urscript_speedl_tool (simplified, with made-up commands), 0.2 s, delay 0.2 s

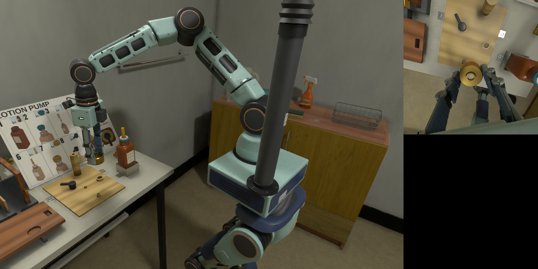R -344 456 721, -1 100 -1, 7 1 100, 48. Camera 622, 2 45 89, 100 -4 0

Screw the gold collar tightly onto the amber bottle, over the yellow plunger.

speedl(in_tool([-0.074, 0.136, -0.153, -0.02, -0.01, -0.05]), a=5)
rq_move(187)
